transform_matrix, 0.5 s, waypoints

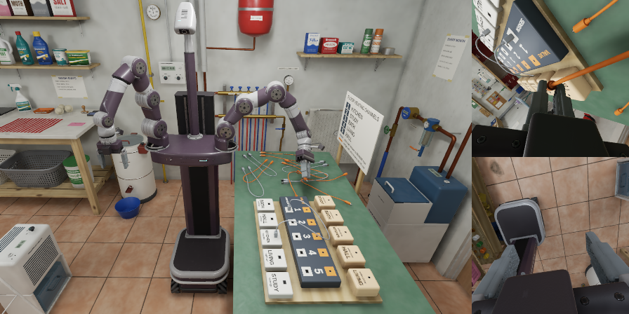R 284 -324 195, 0 0 -100, 0 -100 0, 94. L 249 584 130, 76 -3 -64, -41 75 -52, 12. Base. Camera 1330 242 823, -88 0 -48, -1 100 1
right matrix: 1.000 0.000 0.001 0.284 0.000 -1.000 -0.002 -0.324 0.001 0.002 -1.000 0.195; gripper: 0.094
left matrix: -0.501 -0.408 0.764 0.249 -0.660 0.750 -0.033 0.584 -0.560 -0.521 -0.645 0.130; gripper: 0.012
base: 0.000 0.000 0.000

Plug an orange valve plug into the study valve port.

right matrix: 1.000 0.000 0.002 0.284 0.000 -1.000 -0.002 -0.324 0.002 0.002 -1.000 0.195
left matrix: -0.236 -0.661 0.713 0.260 -0.961 0.269 -0.068 0.595 -0.146 -0.701 -0.698 0.175; gripper: 0.000
